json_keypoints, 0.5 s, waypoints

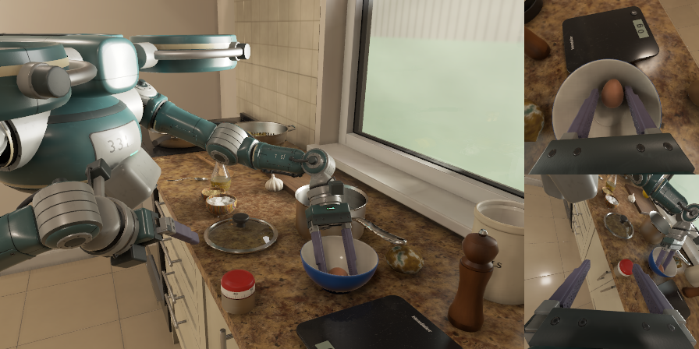R 303 -119 163, -7 79 -61, 88 33 33, 80. L 540 90 36, 34 -53 -77, -81 -58 4, 49. Camera 649 -584 489, -35 87 -35, 93 37 0
{"right": {"points": [311.1, -213.9, 236.4, 258.8, -135.4, 146.9, 347.3, -102.5, 180.0]}, "left": {"points": [498.8, 154.1, 129.3, 512.0, 70.2, 37.8, 568.2, 110.3, 35.2]}}

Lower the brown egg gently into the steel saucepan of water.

{"right": {"points": [310.9, -214.1, 236.1, 258.6, -135.6, 146.6, 347.0, -102.7, 179.6]}, "left": {"points": [497.7, 155.3, 125.8, 510.8, 74.6, 32.0, 567.0, 109.5, 33.1]}}
